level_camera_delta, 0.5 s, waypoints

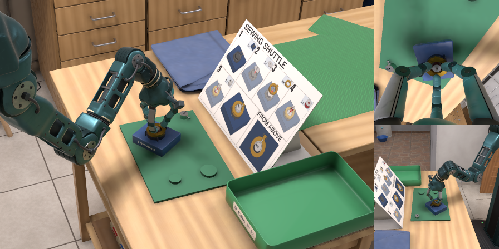R -50 1144 1394, 0 100 0, -96 0 -28, 24, tips 0 -21 153, 17 10 153, -17 10 153. Camera 1220, 2 63 77, 100 -3 0

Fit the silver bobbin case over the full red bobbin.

R550481572500486500518t500492500i508505500m492505500
